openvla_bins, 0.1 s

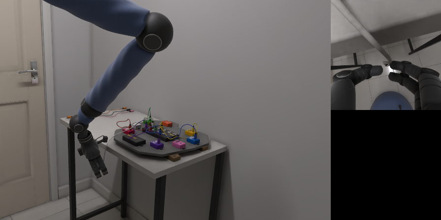R -292 275 1318, 21 83 51, 44 38 -81, 14, tips 0 -18 159, 15 18 160, -15 17 160. Base. Camera 1335, 6 -96 -27

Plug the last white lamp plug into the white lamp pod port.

129 128 129 128 128 128 23 128 128 128 128 128 128 128 128 128 128 128 128
